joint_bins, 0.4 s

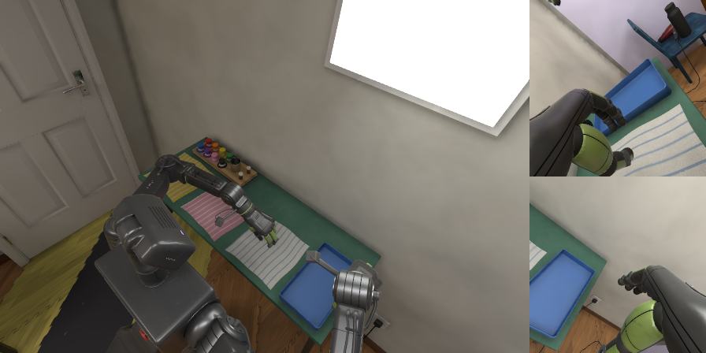R joints 30 119 3 118 114 -73 27, 339 -372 353, 0 0 -100, 100 0 0, 96, tips 15 -12 123, 21 106 124, 4 106 125, -13 107 122, -28 104 102. L joints 83 35 -82 117 82 -46 -4, 397 -47 144, 16 -21 -96, -8 97 -23, 31, tips 15 -24 124, 24 -70 125, 6 -70 125, -10 -40 67, -21 -39 59. Torso joints 332. Base. Camera -57 -393 1076, 54 44 -72, 67 -74 5

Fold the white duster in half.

128 128 127 129 127 128 128 255 128 128 128 128 128 128 128 128 128 128 128 128 128 128 128 125 123 133 129 148 91 121 83 128 128 128 128 128 128 128 128 128 128 128 128 128 128 128 129 128 128 128
